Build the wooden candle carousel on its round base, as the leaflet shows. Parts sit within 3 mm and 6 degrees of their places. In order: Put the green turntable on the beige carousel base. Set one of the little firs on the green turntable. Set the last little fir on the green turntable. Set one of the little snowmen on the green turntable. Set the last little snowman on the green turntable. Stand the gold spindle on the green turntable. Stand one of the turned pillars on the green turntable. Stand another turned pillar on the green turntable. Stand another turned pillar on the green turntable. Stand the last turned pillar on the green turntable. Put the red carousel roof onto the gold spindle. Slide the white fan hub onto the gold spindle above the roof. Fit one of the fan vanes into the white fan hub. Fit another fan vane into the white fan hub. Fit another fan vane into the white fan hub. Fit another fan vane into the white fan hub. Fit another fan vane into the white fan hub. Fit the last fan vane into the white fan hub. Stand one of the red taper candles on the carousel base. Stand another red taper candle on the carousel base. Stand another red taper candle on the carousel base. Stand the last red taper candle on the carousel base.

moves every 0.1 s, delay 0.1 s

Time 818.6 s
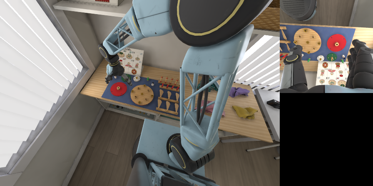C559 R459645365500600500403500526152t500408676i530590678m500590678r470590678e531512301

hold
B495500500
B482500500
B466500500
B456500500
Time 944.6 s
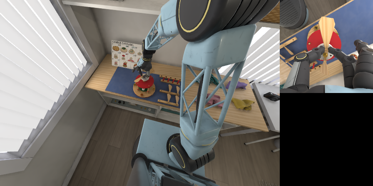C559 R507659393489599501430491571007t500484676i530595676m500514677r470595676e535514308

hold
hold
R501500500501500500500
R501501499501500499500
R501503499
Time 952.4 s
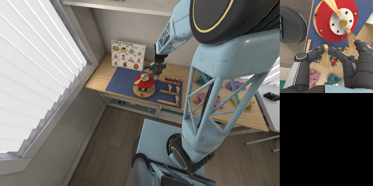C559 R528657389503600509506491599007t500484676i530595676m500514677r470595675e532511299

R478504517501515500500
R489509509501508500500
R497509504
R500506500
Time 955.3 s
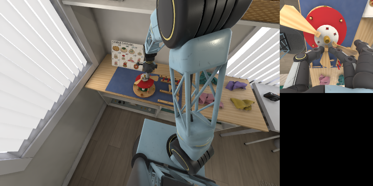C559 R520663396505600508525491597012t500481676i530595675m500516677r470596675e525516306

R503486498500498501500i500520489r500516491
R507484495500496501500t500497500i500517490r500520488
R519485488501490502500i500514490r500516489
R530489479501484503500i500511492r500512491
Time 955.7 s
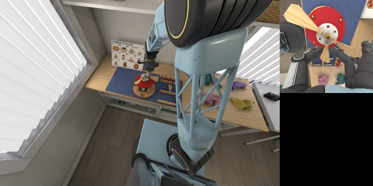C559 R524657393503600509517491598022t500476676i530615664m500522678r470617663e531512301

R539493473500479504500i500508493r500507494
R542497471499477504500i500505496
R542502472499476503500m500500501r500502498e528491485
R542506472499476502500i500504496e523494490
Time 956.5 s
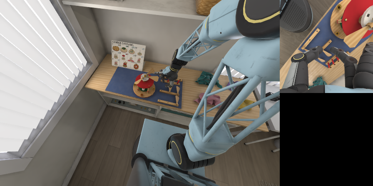C559 R559663369490599505449491585022t500476676i530623659m500522678r470626656e555505293

R543528473501473499500i500502498
R540530474501475499500
R537530476501476498500
R535531478501477498500
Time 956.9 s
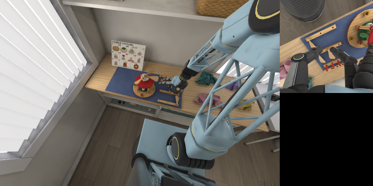C559 R576676358490599503420490559022t500476676i530625656m500522678r470625657e566508299

R532533480501479499500
R530537481501481499500
R526544483502484499500
R521550486502487499500
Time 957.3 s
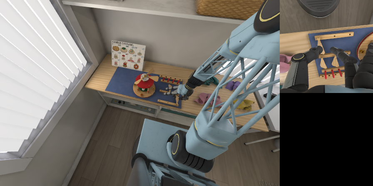C559 R590692350491600502406491534022t500476676i530625657m500522678r470625657e582515310

R513546491501492499500
R505537496500496499500
R501524499
R500514500
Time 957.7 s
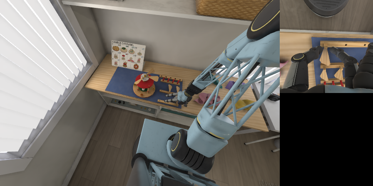C559 R593709348492600502404491526022t500476676i530625657m500522678r470625657e594527322

R500505500
R500501500
hold
hold
R500500500t500504500m500496500
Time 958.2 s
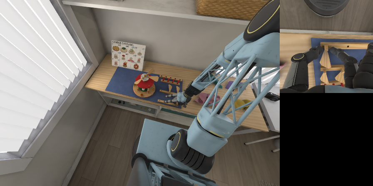C559 R593710348492600502404491526022t500476676i530625657m500522678r470625657e595528323

R500501500t500505500m500494500
Rt500505500m500494500
Rt500505500m500494500
Rt500505500m500494500
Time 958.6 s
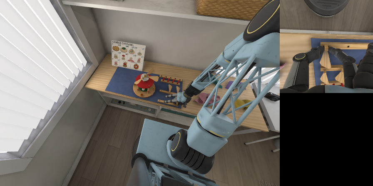C559 R593710348492600502404492526011t500481676i530625657m500515679r470625657e595528323

Rt500501500m500494500
Rt500503499i500499501m500495498
Rt500506497i500494505m500491495r500497503
Rt500508497i500493506m500490495r500493506
R500499500t500509497i500493506m500488495r500491507
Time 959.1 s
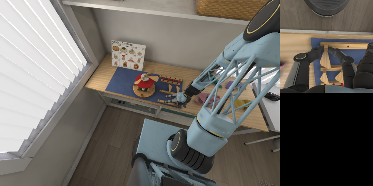C559 R593710348492600502404492526008t500482676i530622659m500513678r470623658e595528323

R500492500t500509497i500492506m500487495r500492506
R499482500t500510496i500492506m500485494r500492506
R497468502501499500500t500510496i500492506m500484493r500492505e478476477
R494457506500497500500i500492505r500492505e468470469
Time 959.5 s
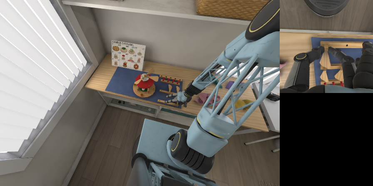C559 R593705348492600502404491526007t500483676i530612667m500513678r470613667e590522317

R487449514500494500500i500493505r500492505e461469465
R480446521500490500500i500494503r500492505e460472464
R472448528500486500500i500496502r500492505e464478468
R467453532500483500500e471485475
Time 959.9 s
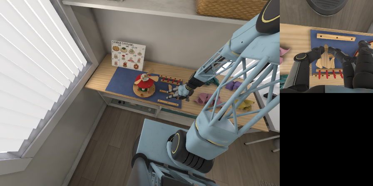C559 R586683355492600503401491515007t500483676i530604673m500513678r470602673e574510302

R463459535500481500500i500496502r500497501e478490483
R460462536501480501500e483494490
R457466536501478501500i500496502r500499500
R454469535501476501500i500497501r500497501
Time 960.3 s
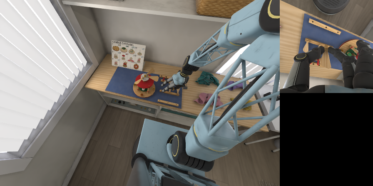C559 R570665369491600501401491486006t500483676i530600674m500513678r470598675e566507296

R451473533501475501500
R449476531501474501500i500497501
R447481529501472501500
R445484528501471501500
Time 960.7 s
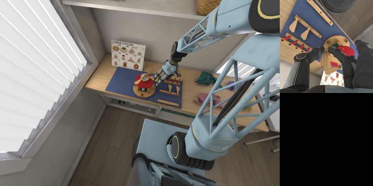C559 R548654383491600498414491450006t500483676i530596676m500513678r470595676e562508300

R444487525501471501500
R443491523501471501500
R442496522501471502500
R443502521501471502500e486516529
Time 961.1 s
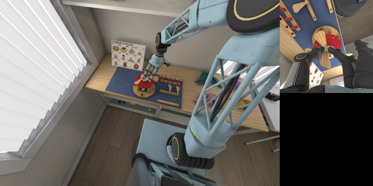C559 R524649394492600495444491417006t500483676i530596676m500513678r470595676e557513310

R453512516501476502500
R465520511500483501500
R481521506500491501500
R493519502501497501500
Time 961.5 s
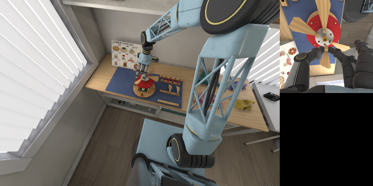C559 R505654400492599492474490404006t500483676i530596676m500513678r470595676e552520321

R499512499
R501506500
hold
R500500500500500500500
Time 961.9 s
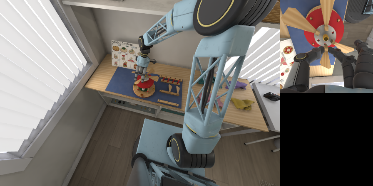C559 R504659400492599493475491404006t500483676i530595676m500513678r470595676e552521323

hold
hold
hold
R501501500501500500500
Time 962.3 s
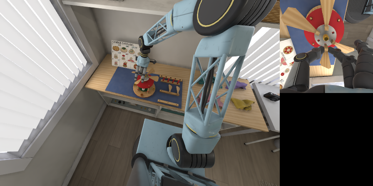C559 R504659400492599493475491404006t500483676i530595676m500513678r470595676e552521323

R500502500502499499500
R500503499
R499504499500500500500
R500505500
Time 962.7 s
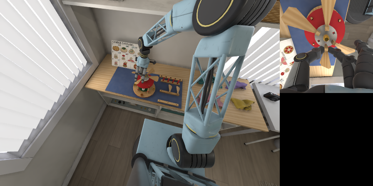C559 R504660400493600494475493403006t500483676i530595676m500513678r470595676e552521323

R500505500
R500505499
R500505499
R500505500
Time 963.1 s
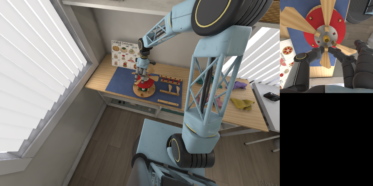C559 R504663400492600494475492403006t500483676i530595676m500513678r470595676e552522324

R500504500
R500503500
hold
hold
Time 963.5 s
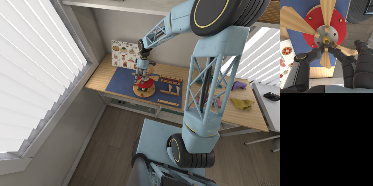C559 R504664400492600494475492403006t500483676i530595676m500513678r470595676e552523325

hold
R500499500t500505498m500492497
R500498500t500501500m500499500
Rt500499500m500501500
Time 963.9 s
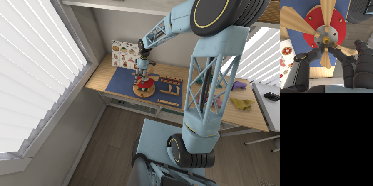C559 R504664400492600494475492403008t500483676i530595676m500514679r470595676e552522325

hold
Rt500499499m500500499
Rt500499500m500501500
R501496500t500495500i500502499m500505500r500502499
